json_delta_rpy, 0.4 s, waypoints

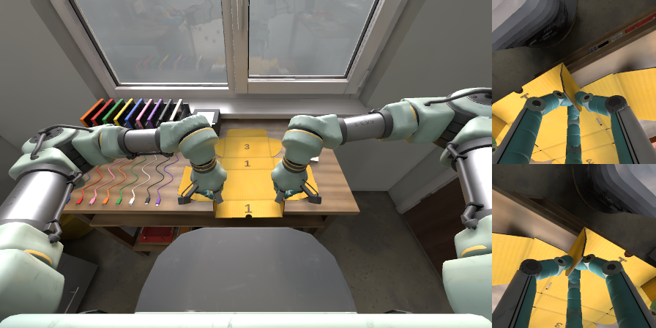R 388 -110 57, 1 5 -100, -1 100 5, 0, tips 0 -10 144, 5 3 143, -5 3 142. L 387 94 57, 0 -4 -100, -1 100 -4, 0, tips 0 9 144, 5 -4 143, -5 -4 142. Base. Head 0 49. Camera 103 0 536, 65 0 -76, 0 -100 0

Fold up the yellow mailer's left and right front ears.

{"right": {"position": {"x": 9.5, "y": 0.6, "z": -0.5}, "rotation": {"roll": 0.0, "pitch": 10.4, "yaw": 0.4}, "grip": 0.09, "thumb": {"thumb_x": 0.0, "thumb_y": 18.0, "thumb_z": -11.1}, "index": {"index_x": -20.7, "index_y": -12.7, "index_z": -16.9}, "middle": {"middle_x": 20.4, "middle_y": -12.6, "middle_z": -16.7}}, "left": {"position": {"x": 9.5, "y": 0.4, "z": -1.1}, "rotation": {"roll": -0.4, "pitch": 10.5, "yaw": -0.6}, "grip": 0.09, "thumb": {"thumb_x": 0.0, "thumb_y": -18.3, "thumb_z": -11.1}, "index": {"index_x": -20.9, "index_y": 13.3, "index_z": -17.1}, "middle": {"middle_x": 20.0, "middle_y": 12.3, "middle_z": -16.7}}, "base": {"forward": -0.1, "left": -0.5, "turn_left": 0.0}}
